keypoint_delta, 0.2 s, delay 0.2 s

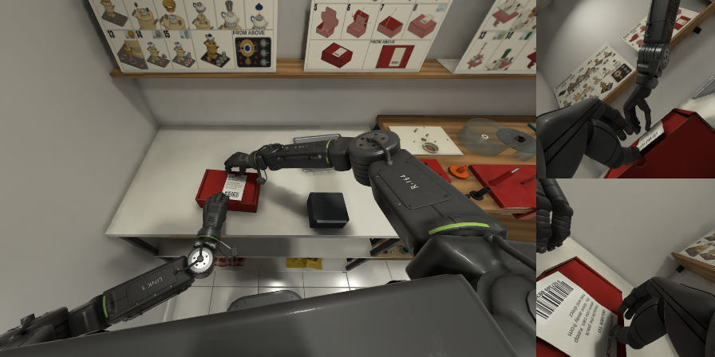R -134 574 443, -39 92 11, -88 -40 25, 16, tips 13 25 104, 18 54 105, 3 54 105, -11 55 103, -23 57 92. L -141 560 304, 7 64 76, -6 77 -64, 17, tips 13 -24 105, 18 -54 105, 4 -54 105, -11 -55 102, -23 -57 92. Base. Head -8 54. Camera 1443, 0 81 59, 100 0 0

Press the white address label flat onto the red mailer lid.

R501506500516507496485493505t497482501i500500500m500500500r500500500l500499500 L490492507500518482502502502t500509500i500491500m500491501r500492500l500492500 B500500500 E501500
